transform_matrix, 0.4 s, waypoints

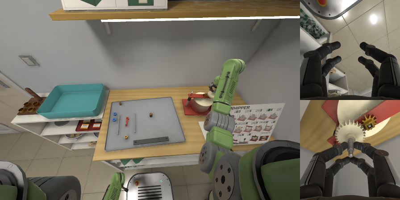R 621 -525 1078, 28 -25 -93, 65 76 0, 9, tips 19 -11 146, 18 14 147, -18 7 145, -18 -6 145. L 130 255 546, -10 24 -97, -83 51 21, 40, tips 18 28 147, 18 -28 147, -18 -28 147, -18 28 147. Base. Camera 109 -7 1618, 64 -4 -77, -7 -100 0
right matrix: -0.707 0.648 0.283 0.621 0.600 0.762 -0.246 -0.525 -0.375 -0.004 -0.927 1.078; gripper: 0.009; thumb: 0.019 -0.011 0.146; index: 0.018 0.014 0.147; middle: -0.018 0.007 0.145; ring: -0.018 -0.006 0.145
left matrix: -0.543 -0.834 -0.095 0.130 -0.826 0.510 0.240 0.255 -0.152 0.209 -0.966 0.546; gripper: 0.040; thumb: 0.018 0.028 0.147; index: 0.018 -0.028 0.147; middle: -0.018 -0.028 0.147; ring: -0.018 0.028 0.147
base: 0.000 0.000 0.000

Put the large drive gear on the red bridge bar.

right matrix: -0.705 0.651 0.282 0.621 0.602 0.759 -0.247 -0.525 -0.375 -0.004 -0.927 1.075; gripper: 0.000; thumb: 0.019 -0.004 0.143; index: 0.018 0.005 0.142; middle: -0.018 0.002 0.143; ring: -0.018 -0.003 0.142
left matrix: -0.543 -0.834 -0.095 0.130 -0.826 0.510 0.241 0.255 -0.152 0.209 -0.966 0.546
